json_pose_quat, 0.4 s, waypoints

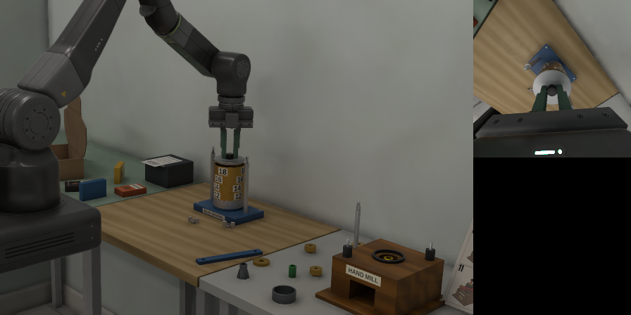R 638 -4 164, 0 0 -100, 79 -62 0, 19. Base. Camera -674 -1419 658, 66 70 -25, 73 -68 3
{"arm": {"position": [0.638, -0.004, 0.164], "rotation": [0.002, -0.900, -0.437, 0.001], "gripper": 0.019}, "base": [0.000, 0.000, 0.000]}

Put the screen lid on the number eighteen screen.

{"arm": {"position": [0.638, -0.004, 0.157], "gripper": 0.000}}
